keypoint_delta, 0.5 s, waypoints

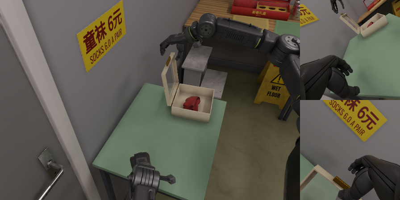R 71 536 849, -22 97 8, -92 -23 32, 52, tips 13 7 104, 17 72 105, 3 72 105, -11 72 102, -23 71 93. L -36 728 424, -3 98 18, 16 18 -97, 37, tips 12 -15 105, 18 -64 105, 3 -64 105, -11 -65 102, -23 -66 91. Base. Camera 819, -2 68 73, 100 3 0

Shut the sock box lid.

R510544497494499502505502498t500506500i500497500m500498500r500497500l500501499 L500500500500501496499499505t500500500i500500500m500500500r500500500l500500500 B500500500
